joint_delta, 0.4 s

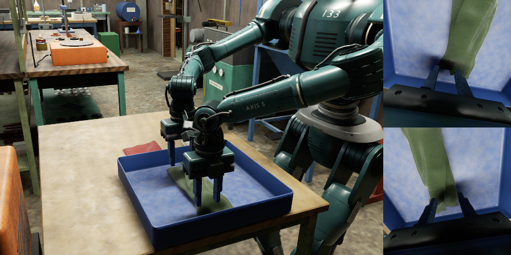R joints 66 12 -78 70 66 -89 -30, 512 -33 72, -1 -1 -100, 100 -6 -1, 50. L joints 85 25 -111 74 91 -67 -45, 531 146 54, 0 1 -100, -100 8 0, 38. Torso joints 440. Base. Camera 891 757 518, -43 -83 -37, -89 45 2

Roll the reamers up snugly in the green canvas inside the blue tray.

R501500501501500499500500 L488492500474500507484500 B500500500
